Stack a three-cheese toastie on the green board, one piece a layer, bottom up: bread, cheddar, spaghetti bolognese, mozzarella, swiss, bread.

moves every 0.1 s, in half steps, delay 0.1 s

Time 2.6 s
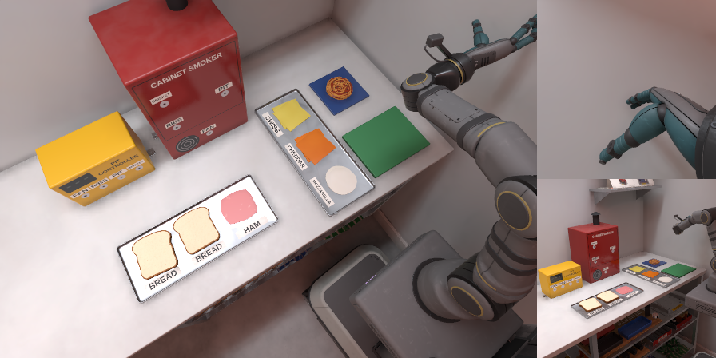C568 R619615385545496589580457457080t513490603i518589604m503590605e594600285

hold
B501505498
B504516494
B507532489
B510545485
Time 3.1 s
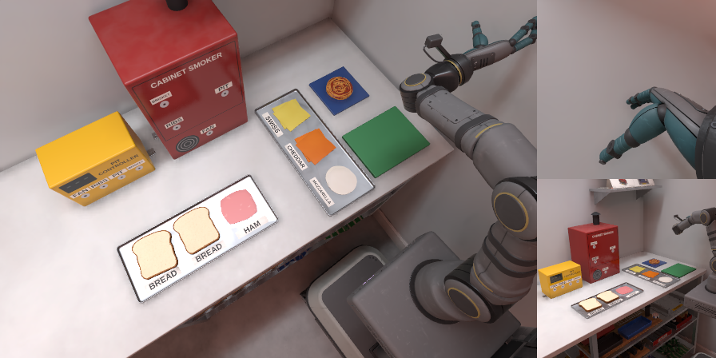C568 R617615384546496588579457457080t513490603i518589604m503590605e592600284

B511553482
B512554482
B511549483
B509539486
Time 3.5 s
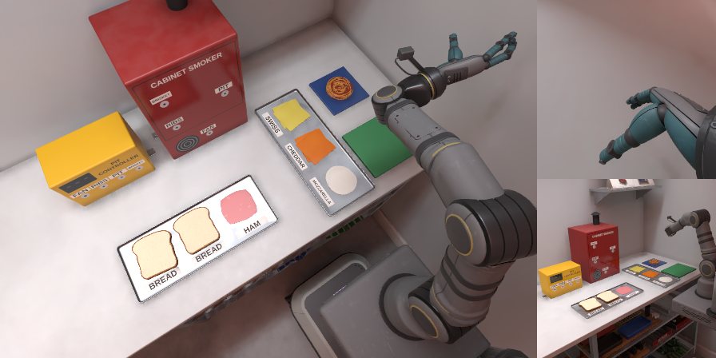C568 R601615373551496586577457452080t513490603i518589604m503590605e570600274

B506526491
hold
hold
hold
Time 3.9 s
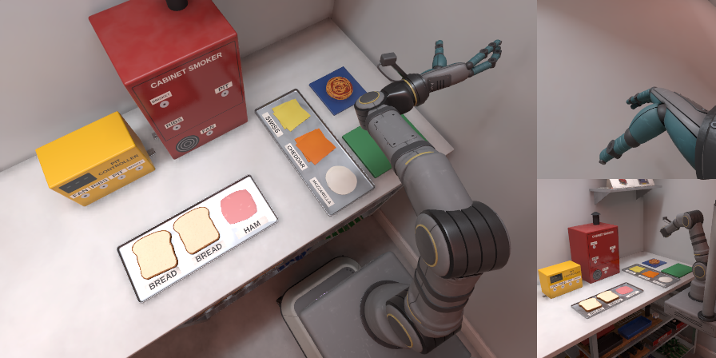C568 R596615370553496585576457451080t513490603i518589604m503590605e563600272

hold
hold
hold
R501500501
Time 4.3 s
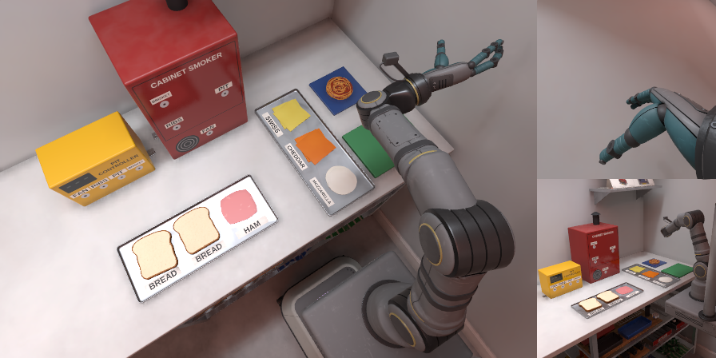C568 R597615370553496585576457451080t513490603i518589604m503590605e564600272

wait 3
Ri499500500m500493500
Ri497500500m500474495
Ri496500500m501455478
Ri496500500m502457461
Rm501474464
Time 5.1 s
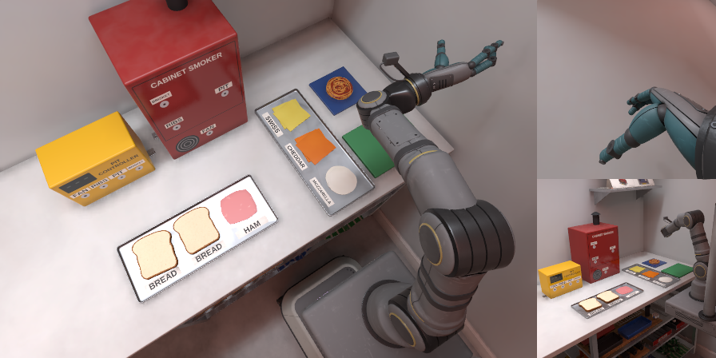C568 R597615370553496585576457451068t513490603i515589604m505553593e564600272

Rm500492482
Rm501498492
hold
R499500501500498500500t500503501i500497501
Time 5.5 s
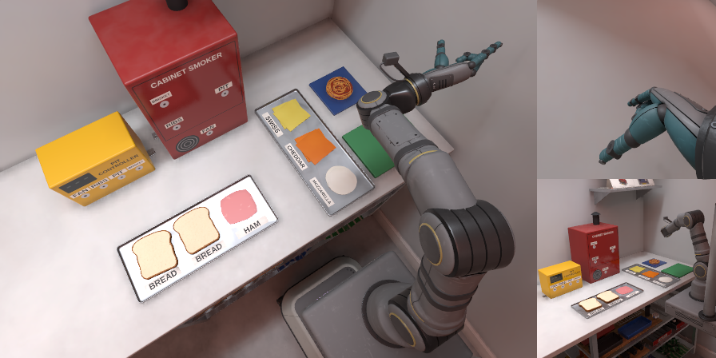C568 R597615370553496585576457451060t513490603i513588604m505537565e564600272

R490504505499494501500t500508501i500491501m500500499
R479510508499488504500t500511501i500488501
R465518512499478507500t500512501i500490500
R451524515496470510500t500511500
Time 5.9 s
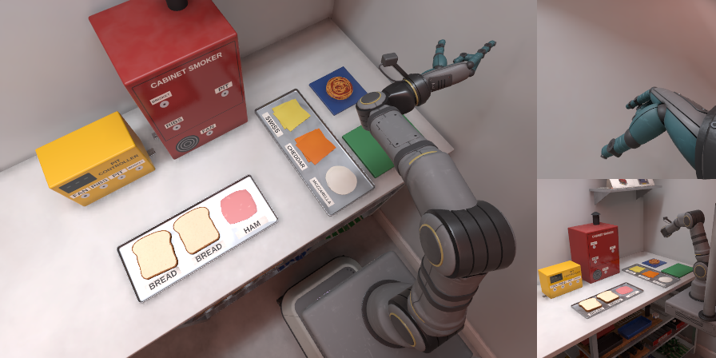C568 R595616371549497587578458454045t513499605i513576607m505536563e564600271

R439530520495464512500t500511500i500494499
R429534522494458513500t500510500i500492500
R423536522494454513500t500502500i500497500m500500499
R420536523491454513500i500499500m500501500
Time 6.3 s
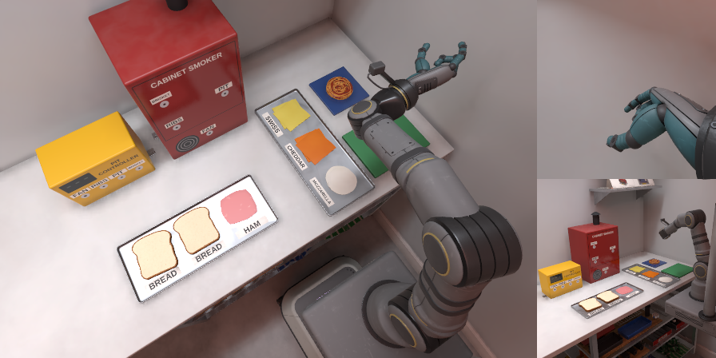C568 R586621374534501594587462469030t513510605i513569606m505536563e564599269

R419538521491454513500i500500499m499500500
R417538520489452512500t500504499i500494499m500500499
R417540517489452512500t500501500i500498500m500499500
R419540516488452511500t500502500i500497500
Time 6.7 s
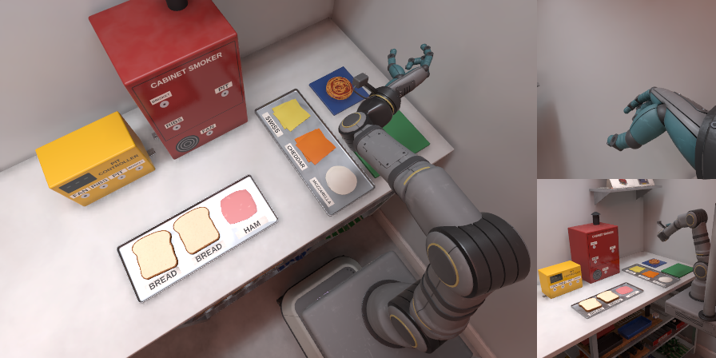C568 R570628378504508600595468499027t513511605i513565605m505537562e565597266

R420540514488454511500t500501500i500501500m500500501
R423540511486454509500t500502500
R424540510485454508500
R427540507485452508500
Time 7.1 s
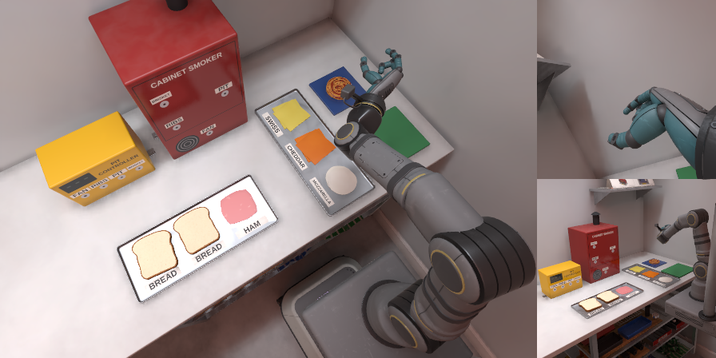C568 R556634380477514596593475526026t513512605i513565605m505536563e566597265

R428540505483452507500
R431540502483452507500
R432540498483454504500
R433538496483454504500
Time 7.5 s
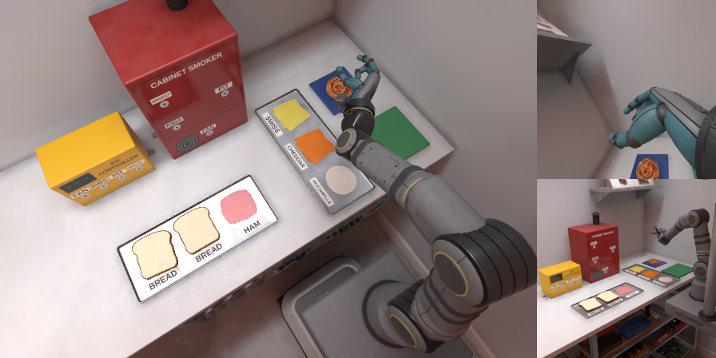C568 R545640380455520587585480549025t513513605i513566605m505536563e566597264

R436540493485452502500
R437540489483452501500
R440542483483452498500
R439542478483454498500
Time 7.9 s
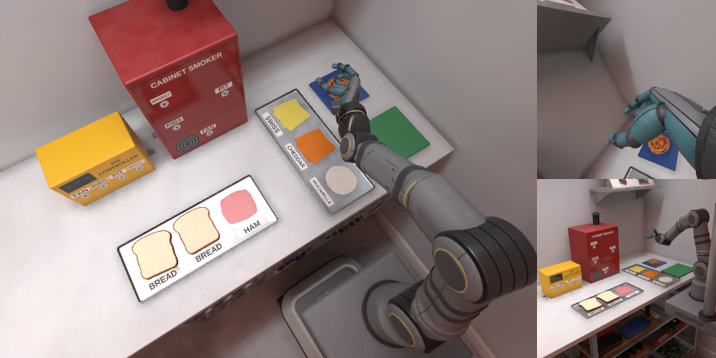C568 R533647379434526570569487571025t513513605i513566605m505536563e566597265

R441542473481454497500
R438542471483454495500
R437542465484452494500
R436542461484452494500
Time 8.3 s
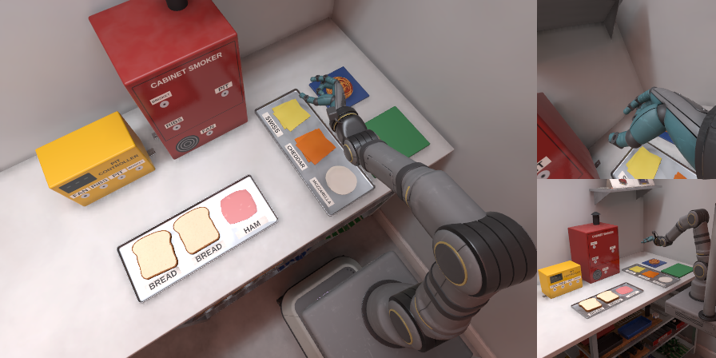C568 R521655373417534545546495589025t513513605i513566605m505536563e567598268

R435542455485452492500
R434542451485452492500
R433542445487452491500
R433542440485452489500
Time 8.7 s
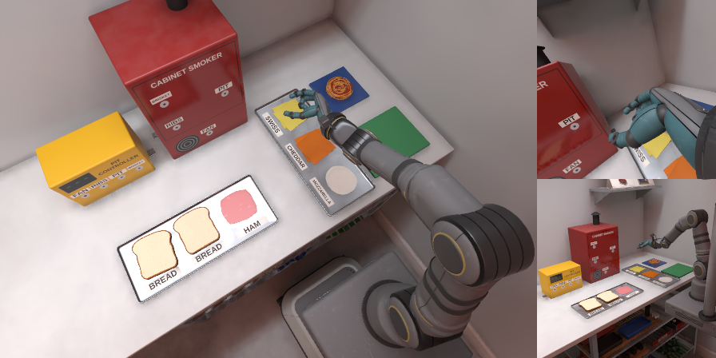C568 R512661366411540522524500597025t513513605i513566605m505536563e568599270

R433542437487452488500
R434542433488454486500
R434542430491452486500
R435544425492452485500
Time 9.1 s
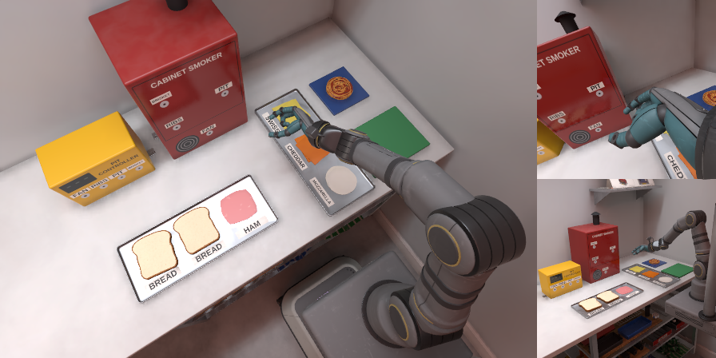C568 R501668355411546495498507600025t513513605i513566605m505536563e567600274

R437544424492452485500
R439542424494454486500
R442542421495454485500
R448540423496456486500
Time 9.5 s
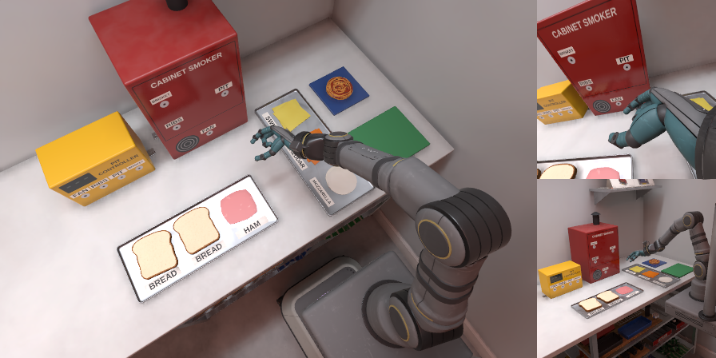C568 R490676342420552470472512595025t513513605i513566605m505536563e564602277

R457534434498462487500
R468528449498470490500
R477520463500478492500
R483514474500484494500
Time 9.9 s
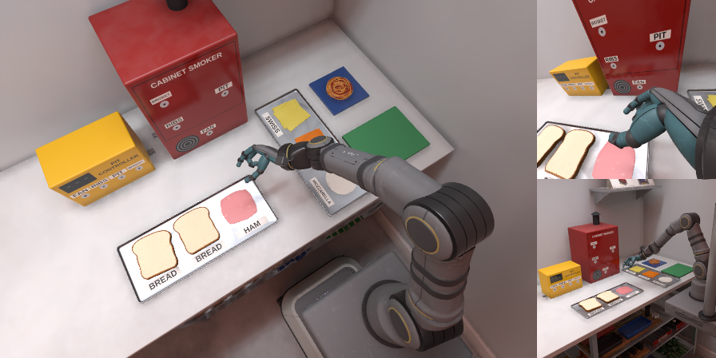C568 R482682329434557451451517586025t513513605i513566605m505536563e561604279

hold
R495504493
hold
hold
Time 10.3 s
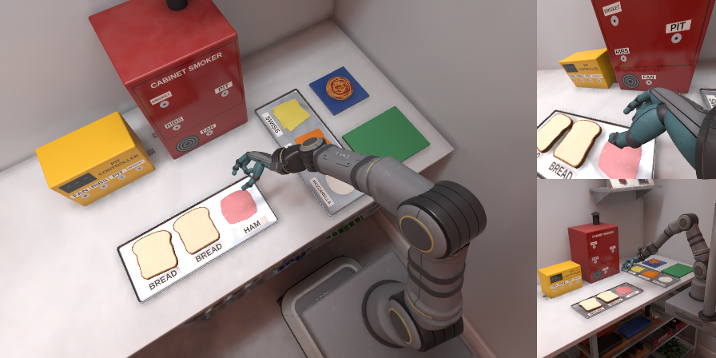C568 R481684326438559448447518583025t513513605i513566605m505536563e560604280

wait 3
R501498501
hold
hold
R499500501
R486506495
R470514486
R443526473
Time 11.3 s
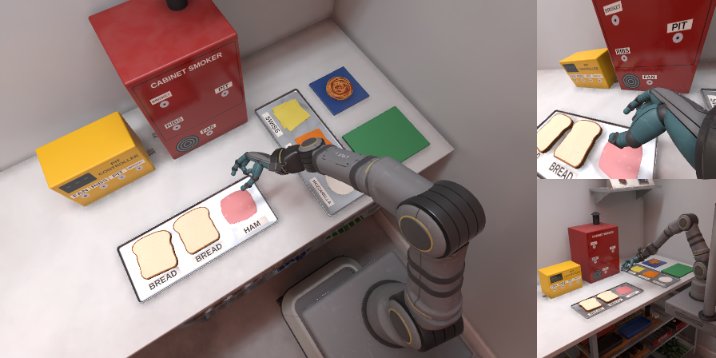C568 R479685325438559448447518583025t513513605i513566605m505536563e559605280

R422536462
R404544454
R395550449499500499500
R394550447
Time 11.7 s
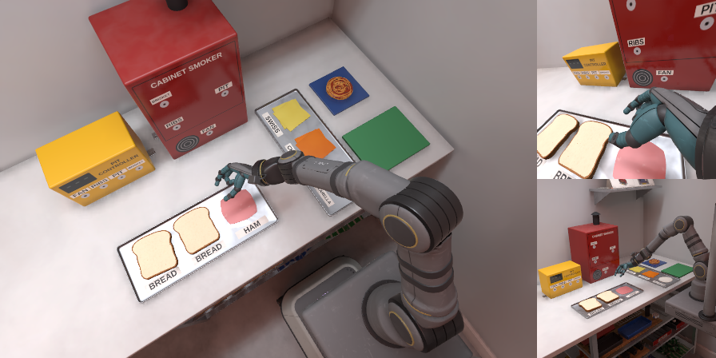C568 R465691318438558447447518583025t513513605i513566605m505536563e553609283

R394552447
R405554453
R420558460
R446562473
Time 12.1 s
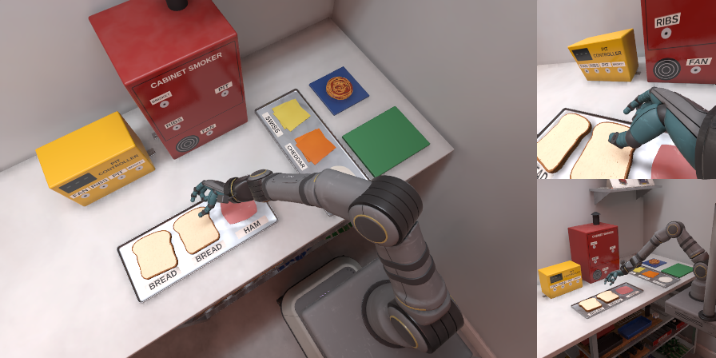C568 R448700310439559447447519583025t513513605i513566605m505536563e543617286

R471560485
R488552495
R499538499
R500522500
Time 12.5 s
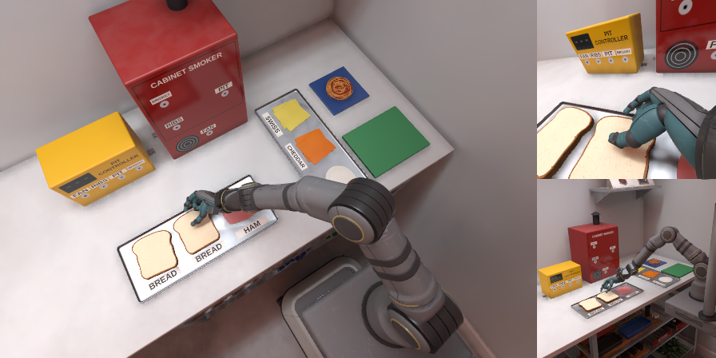C568 R445709308439559447447519583025t513513605i513566605m505536563e539622288

hold
hold
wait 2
R501500501
R501502501
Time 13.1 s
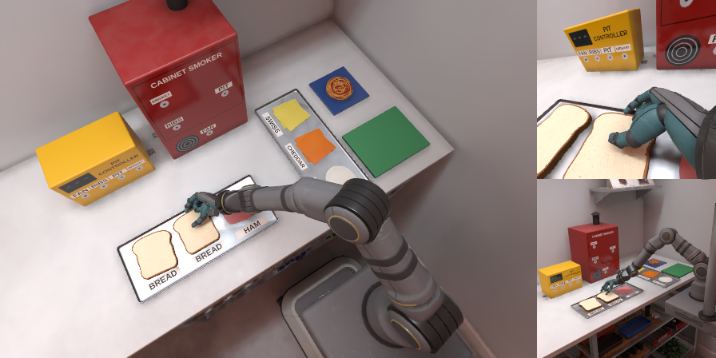C568 R444711308438559447447519583025t513513605i513566605m505536563e537624288

R501504501
R501506501
R501506501
R501508501
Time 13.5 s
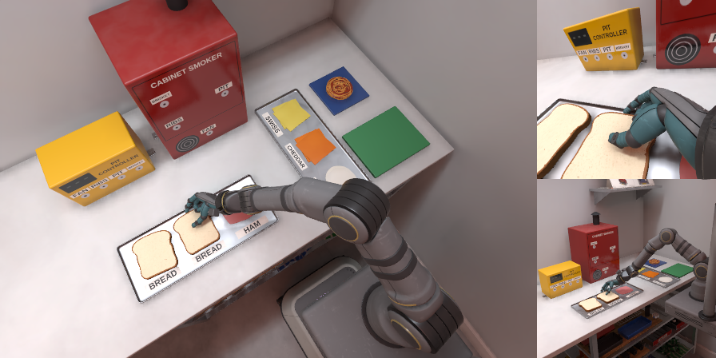C568 R445712308438558447447519583025t513513605i513565605m505536563e537624288

R500508500i499501501
R501498501
hold
Ri499503500
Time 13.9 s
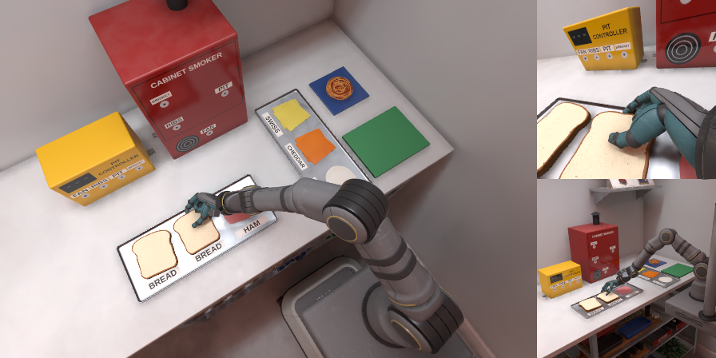C568 R445712308438559447447518583025t513513605i513565606m505536563e537624288

hold
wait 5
Ri500501499
hold
hold
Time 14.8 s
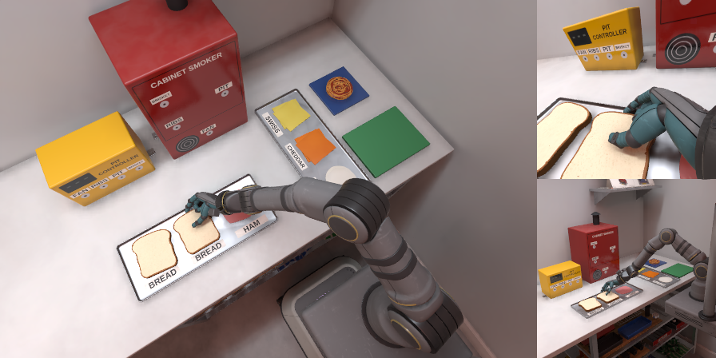C568 R445712308438559447447519583026t513513605i513566605m505536563e537624288

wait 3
Ri500500501
hold
hold
Ri500499500
hold
hold
Rt500505500i500495500
hold
Rt499505500i500494500
